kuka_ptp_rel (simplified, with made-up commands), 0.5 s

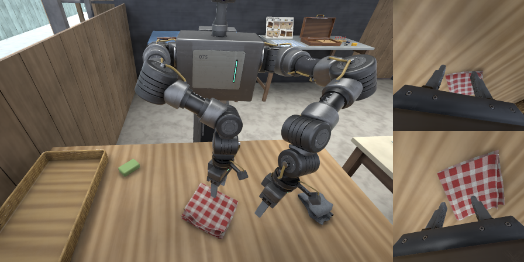R joints 98 -5 -115 85 -66 6 -57, 514 13 74, 7 -1 -100, 85 -53 6, 58. L joints 103 17 -121 80 -56 21 19, 612 152 119, 1 -17 -99, 69 -71 13, 60. Torso joints 728. Base. Camera 966 -69 683, -79 -1 -61, -4 100 3

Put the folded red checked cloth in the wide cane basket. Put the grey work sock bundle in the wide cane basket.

R: PTP_REL {A1 -0.27, A2 -2.60, A3 -0.18, A4 -1.33, A5 -0.66, A6 1.36, A7 1.50}
L: PTP_REL {A1 2.26, A2 12.73, A3 -2.99, A4 10.49, A5 -2.98, A6 -5.76, A7 -21.27}
L: GRIP(90.7)
SET_torso({t1 1.2})
